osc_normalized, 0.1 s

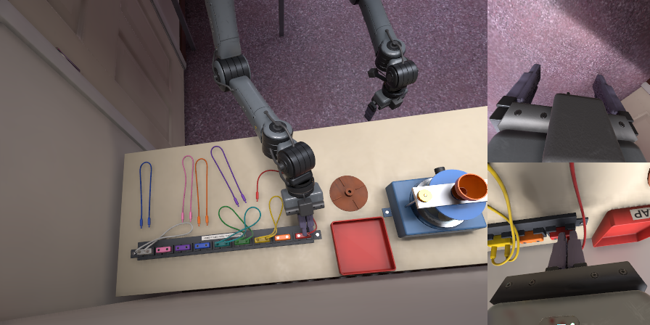R 712 -343 823, 63 -17 -76, 26 97 0, 7. L 446 130 629, 0 0 -100, 0 -100 0, 94. Base. Camera 790 -454 1638, -37 5 -93, 43 89 -12

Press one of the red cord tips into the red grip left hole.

[0.000, 0.000, 0.000, 0.002, 0.010, -0.001, 0.54, 0.000, 0.000, 0.000, 0.000, 0.000, 0.000, -1.00, 0.000, 0.000, 0.000]
